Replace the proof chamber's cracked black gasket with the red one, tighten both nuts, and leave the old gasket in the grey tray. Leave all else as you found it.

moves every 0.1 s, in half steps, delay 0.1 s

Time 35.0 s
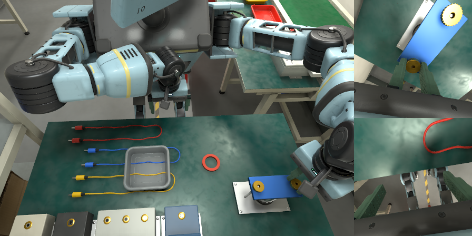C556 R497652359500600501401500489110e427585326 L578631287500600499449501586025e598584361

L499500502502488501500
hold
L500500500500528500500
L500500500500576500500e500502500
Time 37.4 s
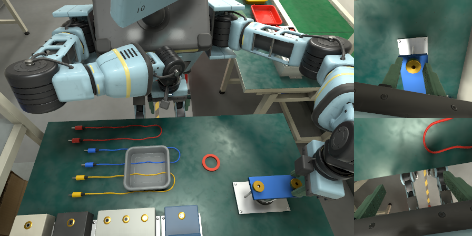C556 R497652359500600501401500489110e427585326 L578631287500600500465500406039e600591359

L500500500500612500500
L500500500498614499500
L500500500498606499500e502504501
L500500500500566500500
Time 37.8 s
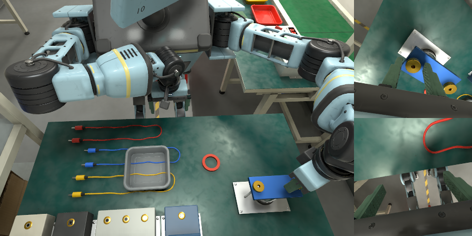C556 R496652359500600501401500489110e427585326 L578631287500600500407500464039e600593359

L500500500500524500500
hold
hold
L500500500500498500461
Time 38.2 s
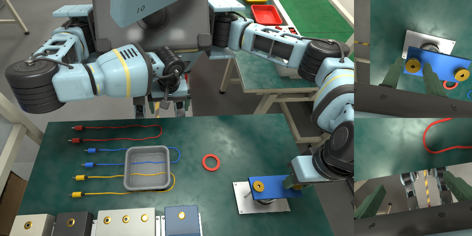C556 R497652359500600501401500489110e427585326 L578631287500600500400500494039e600593359

hold
hold
hold
L500500500500492500500
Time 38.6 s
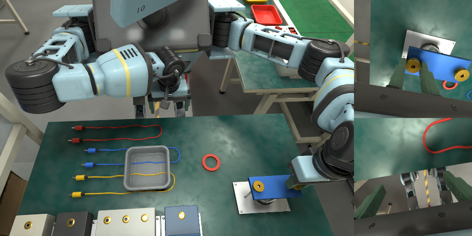C556 R497652359500600501401500489110e427585326 L578631287500600500400500493026e600593359

L500500500500454500500
L500500500500410500500e501494503
L500500500502390501500
L500500500502386501500e497490501
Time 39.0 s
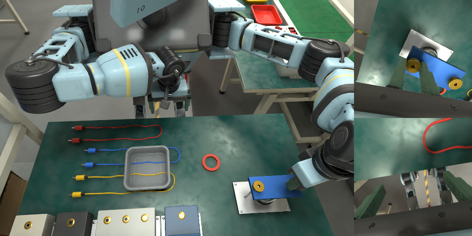C556 R497652359500600501401500489110e427584326 L578631287500600500408500460026e600592359

L500500500502386501500
L502500501502386501500
L502500501502388501500e501496503
L502500501502386501500
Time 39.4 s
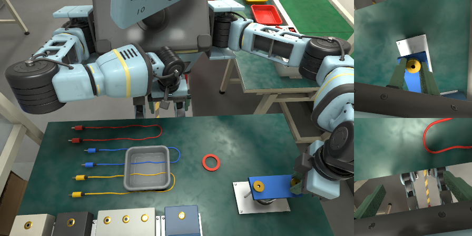C556 R496652359500600501401500489110e427585326 L578631287500600500470500405026e600591359

L502500501502384501500e499492502
L501500503502384501500
L501500503502384501500
L501500503504384502500e497494501
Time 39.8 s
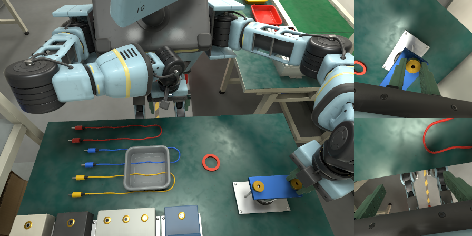C556 R496652359500600501401500489110e427585326 L578631286500600499552499415026e600590360

L501500503504382502500
L500500504504380502500e497490501
L500500504504380502500
L500500504503380504500
